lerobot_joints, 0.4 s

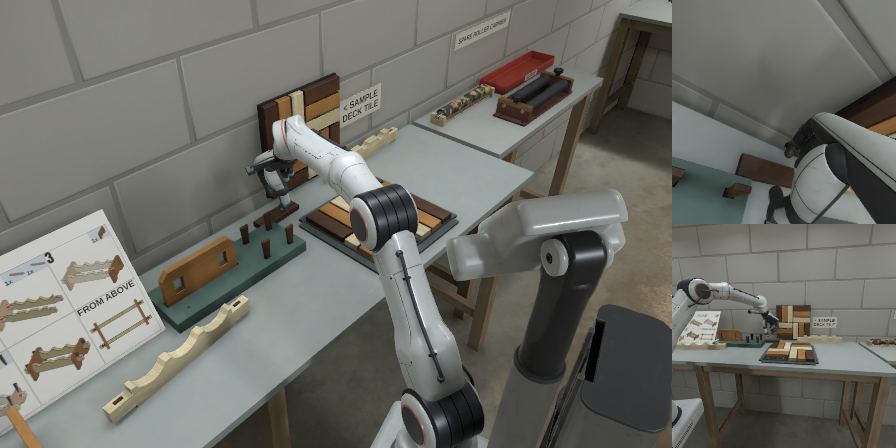R joints 35 33 68 -16 49 -18, 693 -431 920, -6 -8 -100, 86 -51 -1, 34, tips 22 28 167, 22 103 163, 8 62 105, -14 57 94, -30 56 85. Torso joints 356. Base. Camera -48 575 1787, 38 -69 -61, -88 -48 -1
{"j1.pos": 34.7, "j2.pos": 32.6, "j3.pos": 68.2, "j4.pos": -15.6, "j5.pos": 49.4, "j6.pos": -17.7, "grip.pos": 25, "thumb_x.pos": 22.0, "thumb_y.pos": 27.7, "thumb_z.pos": 166.6, "index_x.pos": 22.0, "index_y.pos": 103.3, "index_z.pos": 162.7, "middle_x.pos": 8.4, "middle_y.pos": 62.1, "middle_z.pos": 105.4, "ring_x.pos": -13.9, "ring_y.pos": 57.2, "ring_z.pos": 93.7, "little_x.pos": -30.1, "little_y.pos": 55.9, "little_z.pos": 84.9, "t1.pos": 355.6, "forward.pos": 0.0, "left.pos": 0.0, "turn_left.pos": 0.0}

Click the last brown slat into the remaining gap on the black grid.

{"j1.pos": 37.3, "j2.pos": 34.1, "j3.pos": 69.8, "j4.pos": -0.4, "j5.pos": 46.8, "j6.pos": -42.7, "grip.pos": 22, "thumb_x.pos": 23.1, "thumb_y.pos": 31.2, "thumb_z.pos": 157.3, "index_x.pos": 22.5, "index_y.pos": 102.5, "index_z.pos": 158.2, "middle_x.pos": 8.4, "middle_y.pos": 62.1, "middle_z.pos": 105.5, "ring_x.pos": -14.0, "ring_y.pos": 57.2, "ring_z.pos": 93.7, "little_x.pos": -29.8, "little_y.pos": 56.0, "little_z.pos": 85.0, "t1.pos": 355.7, "forward.pos": 0.1, "left.pos": -0.2, "turn_left.pos": 0.0}
